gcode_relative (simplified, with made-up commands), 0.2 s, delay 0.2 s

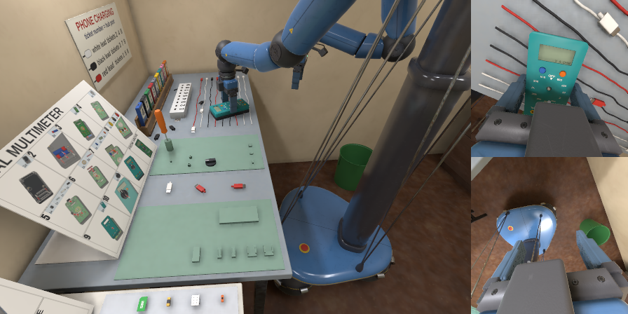R 267 -250 99, 0 0 -100, 1 -100 0, 94. L 523 -79 33, 0 0 -100, 72 -70 0, 79. Base. Camera 153 751 509, 30 -70 -65, -93 -36 -4

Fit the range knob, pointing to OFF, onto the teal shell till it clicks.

T2 G91 G1 X0.0 Y0.3 Z-4.5 A0.0 B0.0 C0.0 S66.0
